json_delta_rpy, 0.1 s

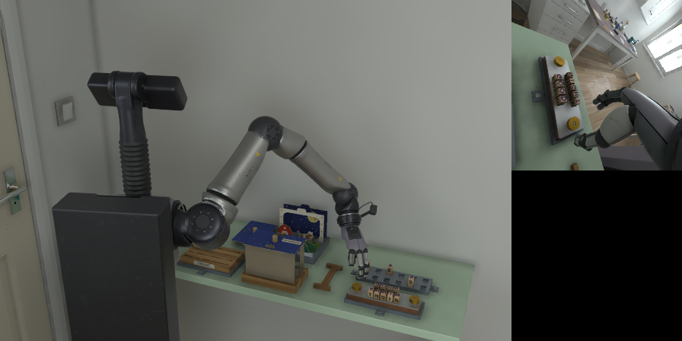R 234 -533 95, 1 0 -100, -95 -30 -1, 60, tips 12 3 104, 20 76 106, 5 75 105, -8 34 55. Base. Camera -1167 -472 917, 92 14 -36, 15 -99 -1

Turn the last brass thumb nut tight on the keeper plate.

{"arm": {"position": {"x": -0.3, "y": -0.1, "z": 14.6}}}
